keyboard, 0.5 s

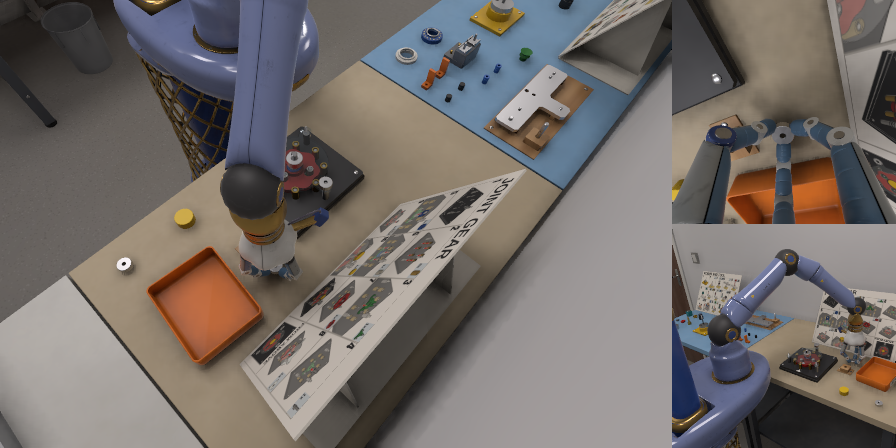R -89 646 261, 0 100 1, -8 1 -100, 20, tips 0 -19 145, 15 8 145, -15 8 145. Base. Camera 1517, 3 88 47, 100 -3 0

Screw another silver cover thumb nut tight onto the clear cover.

> a9 r33 w33 q28 x14
